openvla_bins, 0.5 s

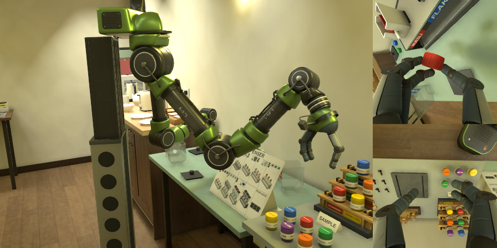R 391 104 998, 4 97 23, -51 -18 84, 65, tips 0 -41 145, 12 40 146, -12 40 146. L 158 149 2007, 25 66 71, -25 75 -61, 20, tips 0 19 143, 12 -29 147, -12 -7 142. Base. Camera 1494, -4 -98 -22

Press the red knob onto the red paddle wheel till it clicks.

128 128 128 128 128 128 131 128 128 128 128 128 128 128 128 128 140 122 157 100 90 75 10 128 128 128 128 128 128 128 128 128 128 128 128
